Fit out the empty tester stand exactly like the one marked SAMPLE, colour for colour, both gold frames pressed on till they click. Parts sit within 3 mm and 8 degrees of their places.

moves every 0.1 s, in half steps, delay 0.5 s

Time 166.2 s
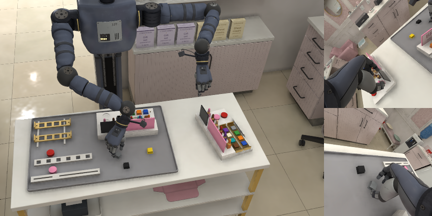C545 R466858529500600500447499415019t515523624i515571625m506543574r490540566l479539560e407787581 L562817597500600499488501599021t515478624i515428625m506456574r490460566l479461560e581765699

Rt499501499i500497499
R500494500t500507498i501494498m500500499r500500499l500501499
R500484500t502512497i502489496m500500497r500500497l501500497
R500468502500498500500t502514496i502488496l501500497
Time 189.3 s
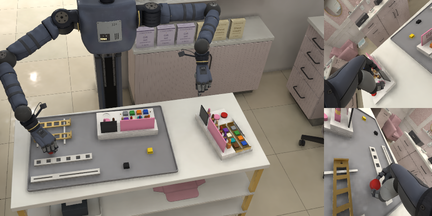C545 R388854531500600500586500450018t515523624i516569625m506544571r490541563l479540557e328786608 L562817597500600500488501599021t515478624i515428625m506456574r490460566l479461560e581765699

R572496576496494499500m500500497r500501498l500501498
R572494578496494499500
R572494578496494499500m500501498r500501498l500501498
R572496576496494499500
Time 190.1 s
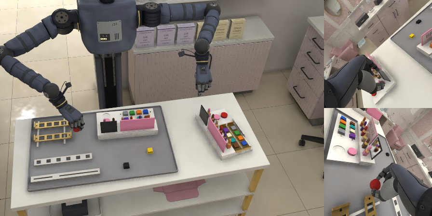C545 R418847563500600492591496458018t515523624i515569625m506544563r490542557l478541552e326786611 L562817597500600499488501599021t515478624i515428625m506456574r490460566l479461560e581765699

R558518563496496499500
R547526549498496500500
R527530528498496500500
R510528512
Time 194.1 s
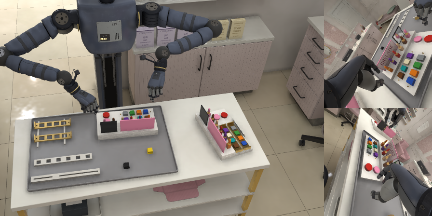C545 R421848585506599484597491479026t515518624i515575625m506544574r490540565l478539559e319782620 L501827592510597479540516590010t515470625i516436625m506456574r490460566l478461560e577772656

R430502483486488499500 L426518495493518494500e450522438
R428504483486488497500 L426518495493518494500e445516440
R424504482486488497500 L422518492493520494500
R421504479484486499500 L418518493493522494500
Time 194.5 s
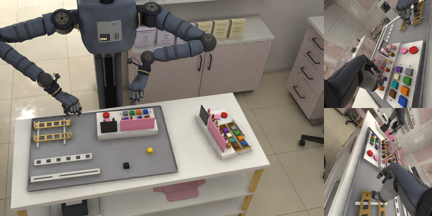C545 R401849579510596473599487491026t515518624i515575625m506544574r490540565l478539559e312770633 L480832589510595471557518580010t515470625i516436625m506456574r490460566l478461560e567779638

R413506478482484498500 L407520493491524494500
R409508477482484496500 L402522492491526494500e419520448
R424508480484488497500 L409520493493524494500e425512456
R446508485488492498500 L426516493493520496500e435508468
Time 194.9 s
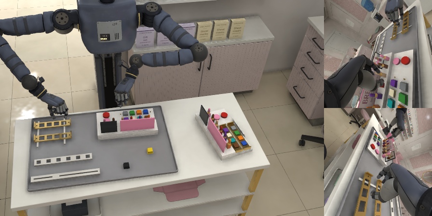C545 R385850576514592464599485500026t515518624i515575625m506544574r490540565l478539559e310764640 L464836588509593465568519570010t515470625i516436625m506456574r490460566l478461560e555784625

R459510489492492500500 L434516494493516496500e442508474
R471514494494494501500 L424518494493520496500e432508474
R484520497 L407522493493524494500e418508473
R493514496498500500500 L395526492491526492500e409508475
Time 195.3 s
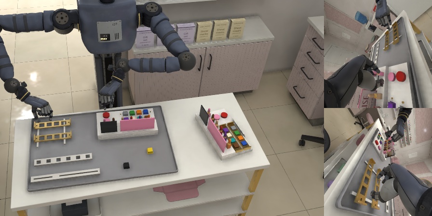C545 R367851571520587454598484512026t515518624i515575625m506544574r490540565l478539559e309763643 L444840586507591458581519556010t515470625i516436625m506456574r490460566l478461560e539788614

L393528492491528494500e408508481
L406528493491526494500e424524494
R504500503 L424528494493522496500e439544508
L452526496495514497500e464546515
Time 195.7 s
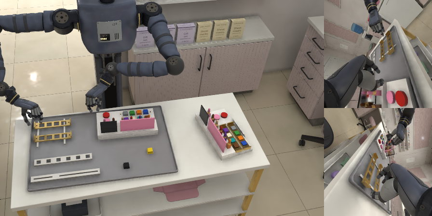C545 R359853568523584450597484518026t515518624i515575625m506544574r490540565l478539559e309765642 L427844584504588453589519542010t515470625i516436625m506456574r490460566l478461560e523789608

L478526497e485538515
L492516498e496524511
R500500500 L498508502500502502500
hold
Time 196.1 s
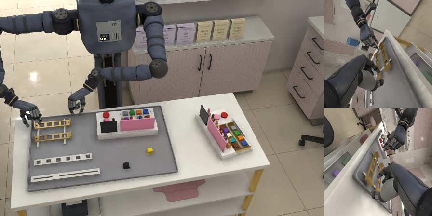C545 R358855568523584450597484518026t515518624i515575625m506544574r490540565l478539559e309766643 L405850582500585447596515524010t515470625i516436625m506456574r490460566l478461560e506794607

hold
R500510502t500503500i500498500 L502510498t500496499i500501500
R500520502500498500500t500505500i500495500 L504520499t500493500i500504501e505526513
R500518498t500505500 L504518499i500504500e505532515
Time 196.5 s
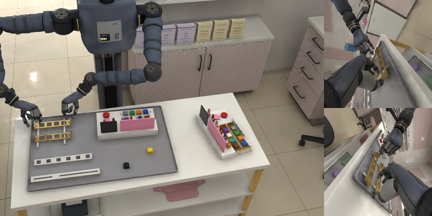C545 R359855568523584450597484518026t515518624i515575625m506544574r490540565l478539559e309766642 L400854582498584446597515519010t515470625i516436625m506456574r490460566l478461560e504800609

R500510500t500505500i500495500 L502510498i500505500e503524513
R502504502t500504500i500495500 L502504498t500495500i501506500
Rt500504500i500495500 Lt500495500
Rt500504500i500495500 Lt500495500i501506500
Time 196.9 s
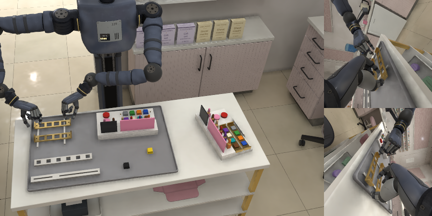C545 R358856569523584450597484518024t515519624i515574625m506544574r490540565l478539559e309767642 L401856582497584446597515518007t515468624i516436625m506456574r490460566l478461560e504802610

R500500500t500505500i500495500 Lt500497499
Rt500502500i500495500 Lt500493497i501507497m500500499r500500499l501500499
Rt500499500i500495500 Lt500490496i501509496m500500497r500500497l501500497
Rt500499500i501495500 Lt501493498i501506498
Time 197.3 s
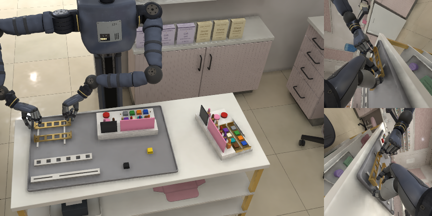C545 R358858568523584450597484519016t515525624i515568625m506544574r490540565l478539559e309768642 L401858582497584446597515518000t515462625i516443626m506456574r490460566l478461560e505805612

Ri501494500 L500500500m500500497r500500497l500500497
Ri501494500 Lt501494498i501506498m500500497r500500497
Ri500494500 Lm500500497r500499498l500499498
Rt500503500i500495500
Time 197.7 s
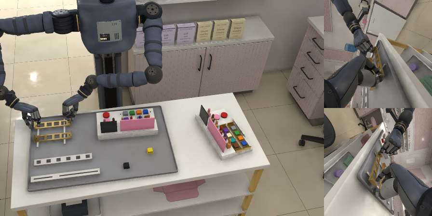C545 R358858568523584450597484519010t515528625i515562626m506544574r490540565l478539559e309768642 L401858582497584446597515518000t515461625i516445626m506456574r490460565l479461559e505805612

Rt501508499i501495498m500500499
Rt501512497i502491496m500500497r500500498l501501498 Lm500500498r499499499
Rt501515496i502491495r500500497
R500494500m500500497l501501497 L502494500500498500500i501509497l500500499
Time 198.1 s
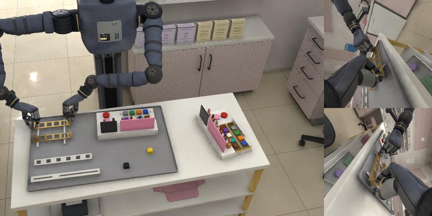C545 R358858568523584450597484519007t515527625i516555626m506544574r490540565l478539559e309768642 L401858582497584446597515518000t515460625i516445626m506456570r490460561l479461555e505805612

R502486500t501518496i502488495m500500497r500500497 L506486501i502512496m500500499r500499498l500499499e505506503
R510470502m500500497r500500497l500500498 L510472502t500495498i502513495m500499498l500499498e513510507
R516458503t501511497m500500497l500500498 L518458502t500497499i501508497r500499498e523510509
R542456505t501510497m500500497r500500497l500500498 L543456507t500496499i501507498l501500500e547508512
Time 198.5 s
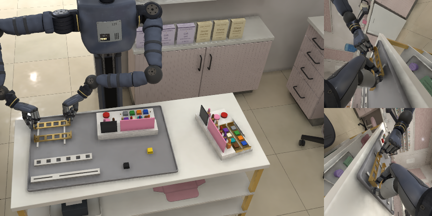C545 R358858568523584450597484519003t515528625i517549625m506544572r490540564l479539558e309768642 L400858582497584446597515518000t515458624i516442626m506456568r490459560l479460555e505805612

R570464508m500500497l500501498 L572464509m500501501r500500501e575498512
R584478509t501509498i501488496m500500497r499501497l500501498 L586480508
R582492509500502500500t501510497i501487495m500500497l500501498 L584492507500502500500
R562498507i502487495m500501498 L564500507t500497499
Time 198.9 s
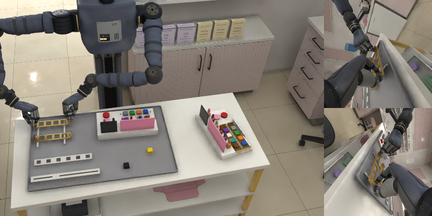C545 R360854569523584450597484519000t515536624i518551625m506544568r491540561l479540555e308769646 L402854582497584446597516519000t515460624i516444626m506455566r490458558l478459553e507807613

R538500506r500501499l500501499 L540502504
R516500501 L518500502
R504502501 L506500501i502509497
Rr500502499
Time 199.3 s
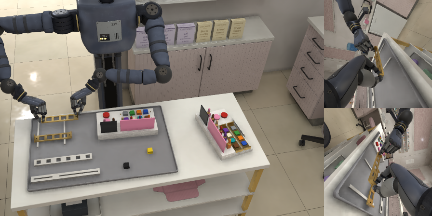C545 R374848570523584450597484519000t515535624i517551625m506544564r490541558l479541552e309768645 L416848583497584445597516519000t515459624i516443626m506456566r490458559l479459553e524806616

R500500500 Lt501495499i502510497
Lt500494498i501511496m500500499r500500499
Lt500492497i501513495m500499498r500500498l500500499
R508498500 L512498502t501491497i502514495r500499498l500499498
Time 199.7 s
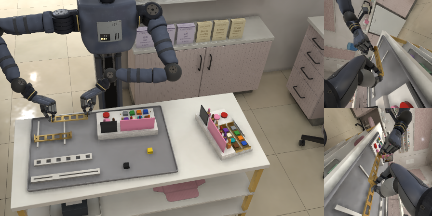C545 R381848571523584450597484518000t514535624i517550625m506545563r490541556l478542551e309768642 L424848584496584446597516518000t515459624i516443626m506456566r490458559l479459553e529805618

R524496501 L526494503m500499498r500499498
R548494506 L552494507t501491497m500500498
R572496509 L574496509e568478526
R586498510 L590498511e582472536
